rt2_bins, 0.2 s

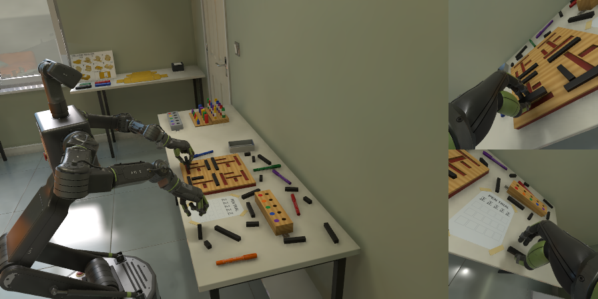R 336 -475 77, 2 -1 -100, 91 -41 2, 27, tips 15 26 124, 24 68 126, 6 68 126, -10 40 66, -22 39 60. L 508 -49 61, 21 -2 -98, -93 30 -21, 10, tips 15 -33 125, 25 -57 125, 5 -58 126, -10 -43 56, -22 -42 51. Base. Camera -96 -1502 832, 44 79 -42, 85 -52 -7

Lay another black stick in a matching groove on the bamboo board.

0 111 109 125 128 128 125 182 128 128 128 128 128 128 128 128 128 128 128 128 128 128 128 128 128 128 128 128 128 255 128 128 128 128 128 128 128 128 128 128 128 128 128 128 128 128 128 128
